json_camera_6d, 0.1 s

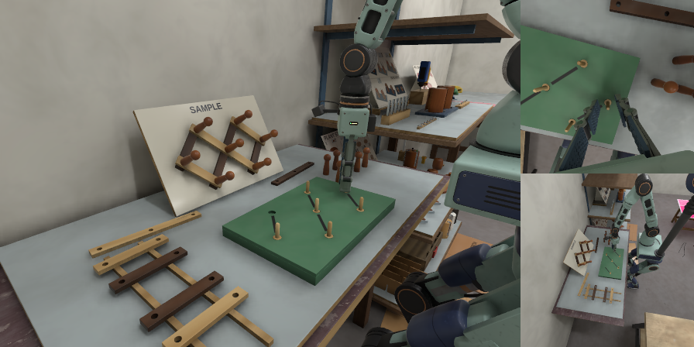R 212 16 753, -1 93 36, 20 -35 91, 36. Base. Camera 1073, 0 -93 -36
{"arm": {"position": [0.212, 0.016, 0.753], "rotation": [-0.979, -0.079, 0.189, 0.204, -0.350, 0.914], "gripper": 0.036}, "base": [0.000, 0.000, 0.000]}

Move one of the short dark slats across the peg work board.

{"arm": {"position": [0.212, -0.003, 0.745], "rotation": [-0.979, -0.079, 0.188, 0.204, -0.350, 0.914], "gripper": 0.036}, "base": [0.000, 0.000, 0.000]}
